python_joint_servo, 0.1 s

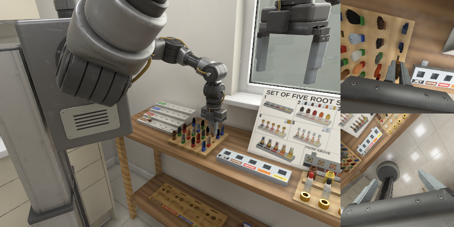R joints -29 140 50 117 -75 40 157, 431 -325 471, 0 0 -100, 0 -100 0, 110. L joints 82 10 -108 74 -69 -3 0, 558 112 77, 0 0 -100, 42 -91 0, 11. Torso joints 825. Base. Camera 54 -639 584, 33 85 -41, 92 -38 -6
right.servo_j([-0.514, 2.444, 0.876, 2.046, -1.301, 0.703, 2.736])
right.gripper.move(0.110)
left.servo_j([1.431, 0.179, -1.889, 1.298, -1.202, -0.045, -0.003])
left.gripper.move(0.011)
torso.move(0.825)
base.move(0.000, 0.000, 0.000)

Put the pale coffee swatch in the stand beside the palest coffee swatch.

right.servo_j([-0.514, 2.447, 0.878, 2.047, -1.300, 0.704, 2.740])
left.servo_j([1.500, 0.284, -1.880, 1.484, -1.235, -0.038, -0.091])
left.gripper.move(0.000)
